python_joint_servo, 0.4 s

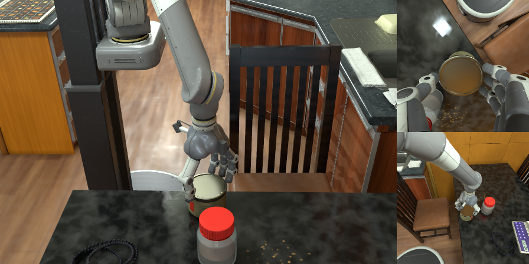R joints 68 46 8 94 -19 47 -120, 337 -520 89, 2 1 -100, 64 77 2, 103, tips 0 -67 175, 30 51 178, 0 59 178, -30 52 178. Torso joints 776. Camera 380 -1390 804, -6 84 -54, 100 5 -3
arm.servo_j([1.192, 0.811, 0.137, 1.638, -0.332, 0.814, -2.089])
arm.gripper.move(0.103)
arm.move_thumb(0.000, -0.067, 0.175)
arm.move_index(0.030, 0.051, 0.178)
arm.move_middle(0.000, 0.059, 0.178)
arm.move_ring(-0.030, 0.052, 0.178)
torso.move(0.776)

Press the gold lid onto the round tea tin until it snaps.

arm.servo_j([1.188, 0.837, 0.132, 1.631, -0.332, 0.795, -2.080])
arm.gripper.move(0.088)
arm.move_thumb(0.000, -0.043, 0.175)
arm.move_index(0.030, 0.039, 0.177)
arm.move_middle(0.000, 0.048, 0.178)
arm.move_ring(-0.030, 0.040, 0.177)
